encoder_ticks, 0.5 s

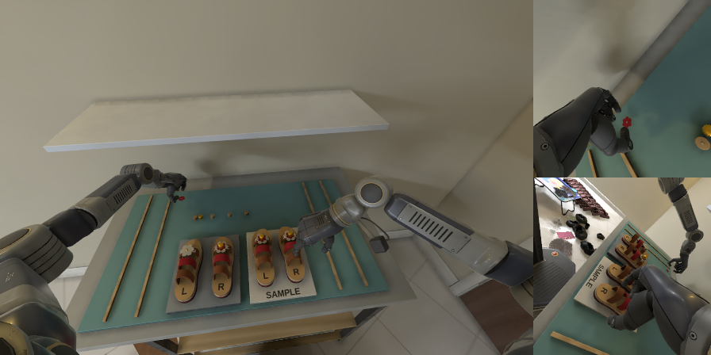R joints 51 71 -90 99 101 -71 -56, 400 -100 139, 0 0 -100, -17 99 0, 43, tips 15 7 125, 15 87 125, 7 43 74, -10 40 66, -22 39 59. L joints 46 70 -89 44 83 -40 -13, 665 382 45, -1 0 -100, -99 13 1, 18, tips 17 -24 107, 17 -71 108, 6 -44 74, -10 -40 66, -22 -39 60. Torso joints 602. Base. Camera 117 5 669, 73 4 -68, 5 -100 0
2630,2859,1022,3179,3201,1245,1407,43,15,7,125,15,87,125,7,43,74,-10,40,66,-22,39,59,2575,2846,1034,2548,2996,1589,1902,18,17,-24,107,17,-71,108,6,-44,74,-10,-40,66,-22,-39,60,602,0,0,2048

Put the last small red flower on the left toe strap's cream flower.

2630,2859,1022,3179,3201,1245,1406,43,15,7,125,15,86,125,7,43,74,-10,40,66,-21,39,59,2543,2838,1043,2488,2990,1609,1910,19,16,-23,107,16,-71,108,6,-44,74,-10,-40,66,-21,-39,60,602,0,0,2048
